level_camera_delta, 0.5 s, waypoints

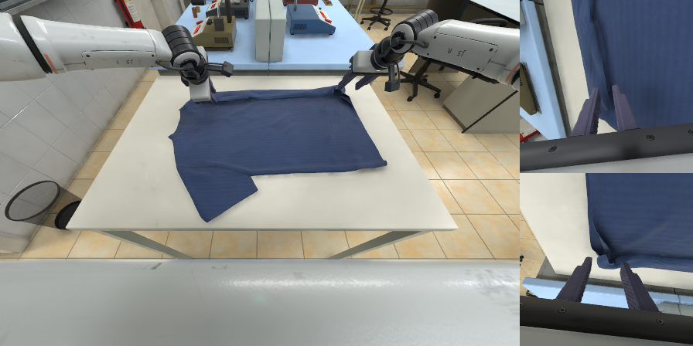R 326 353 611, 0 80 60, -100 -1 1, 52. L -167 361 561, -3 79 61, 8 61 -79, 23. Base. Head 0 57. Camera 1230, 0 84 55, 100 0 0

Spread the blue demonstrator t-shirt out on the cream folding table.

R499505503502499499500 L509506500500497503500
